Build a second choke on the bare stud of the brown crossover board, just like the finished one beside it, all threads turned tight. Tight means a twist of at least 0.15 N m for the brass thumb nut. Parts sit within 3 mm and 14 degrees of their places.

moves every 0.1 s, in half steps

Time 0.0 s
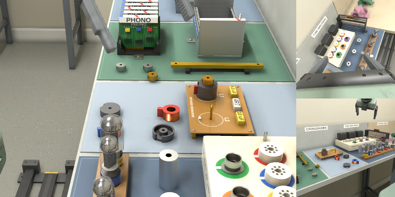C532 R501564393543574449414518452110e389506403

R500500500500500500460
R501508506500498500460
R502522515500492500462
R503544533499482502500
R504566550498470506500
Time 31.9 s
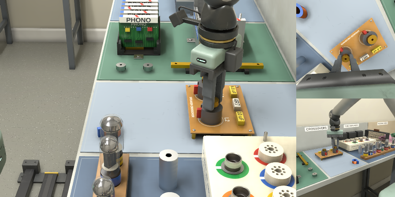C532 R531621438501600500565500576023e450523426

R497500501502610501500
R497500501500610500500
R497500501500612500500
R496500502500612500500
R498500503502612501500
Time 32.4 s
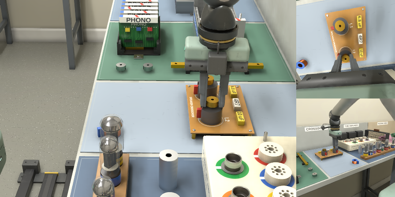C532 R531621438500600500598499481023e448525435

R499500502502612501500
R499500502500610500500
R499500502500610500500
R499500502500606500500
R499500502500586500500
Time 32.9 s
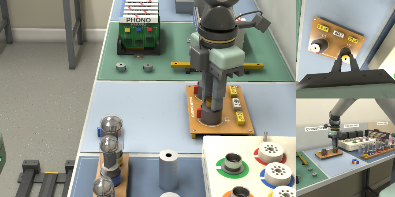C532 R531621438500600500533500406023e447528443

R499500502500564500500e498516529
R499500502499554502500e498526544
R500502500501552503500e499548573
R500500500500534500500e498546567
R500500500498512499500
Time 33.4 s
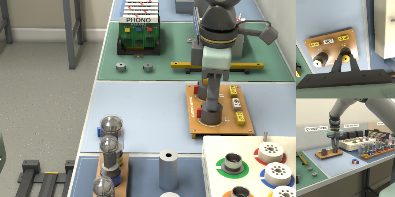C532 R531621438500600500484500401023e446537456

hold
hold
R500500500500500500510
R499500502500500500508
hold
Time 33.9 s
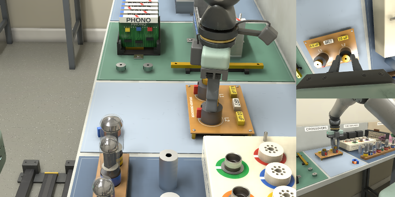C532 R531621438500600500483500401031e446537457

R500500500
R501500498500490500500
R500500500500470500500
R500500500500444500500
R501500498500418500500
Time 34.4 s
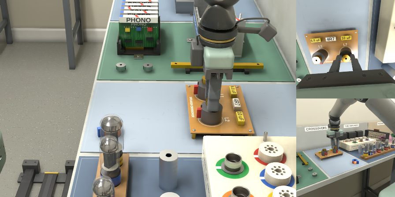C532 R531621438500600500506500400031e446536455

R501500498500400500500
R500498500500392500500e500480469
R498500499500390500500
R500500500500392500500
R500500500500392500500
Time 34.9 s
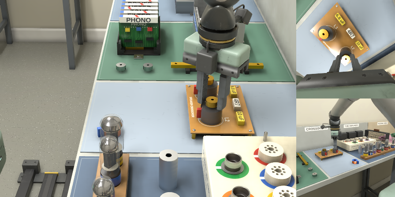C532 R531621438500600500587500451031e447530446

R500500500500392500500
R500498500500392500500
R500498500500392500500
R500500500502392501500e506490473
R500500500502392501500
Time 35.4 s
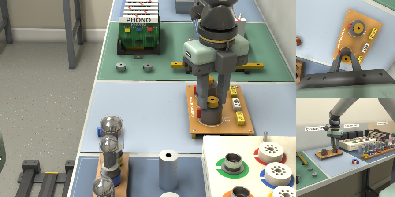C532 R531621438500600500587500550031e448526437

R500500500500392500500
R500500500500392500500
R500500500500392500500
R500500500500392500500
R500500500500392500500
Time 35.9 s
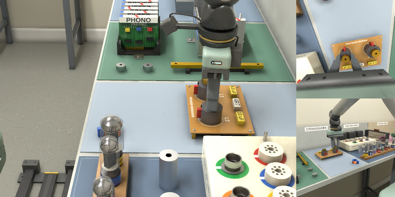C532 R531621438500600500502500600031e449524429

R500500500500392500500
R500500500500392500500e503498481
R500500500500392500500
R500500500500392500500
R499500497500392500500
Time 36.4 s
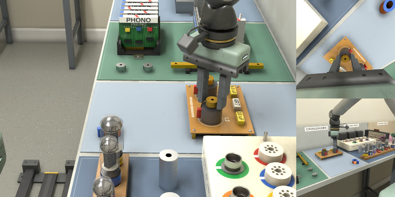C532 R531621438500600500415500553031e451523422

R500500500500392500500
R500500500500392500500
R500500500500408500500
R500500500500450500500
hold
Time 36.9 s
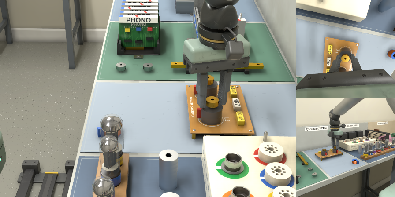C532 R531621438500600500404500472031e452523416

hold
R500500500500500500469
hold
hold
hold
R498500499500502500500
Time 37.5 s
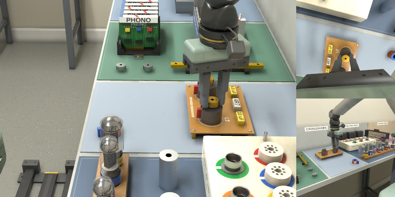C532 R531621438500600500404500472023e452523416

R498500499500520500500
R498500499500542500500
R498502499500570500500
R498502499500594500500e493500526
R498502499500606500500
